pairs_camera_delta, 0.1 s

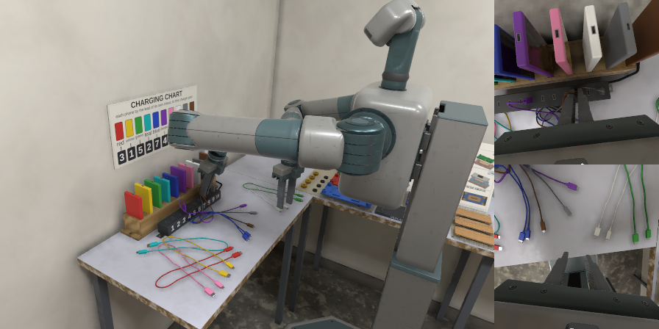R 143 145 1264, -6 91 42, 72 -25 64, 42. L -174 111 1355, -32 79 53, 50 -33 80, 7. Base. Camera 733, 6 -91 -41

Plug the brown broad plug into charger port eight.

R: position x=-1 y=+0 z=+1 rotation rx=+0.0 ry=+0.0 rz=+0.0 | L: position x=+0 y=+0 z=-1 rotation rx=-0.2 ry=+0.2 rz=-0.4 grip=-7 | base forward=+0 left=+0 turn_left=+0.0
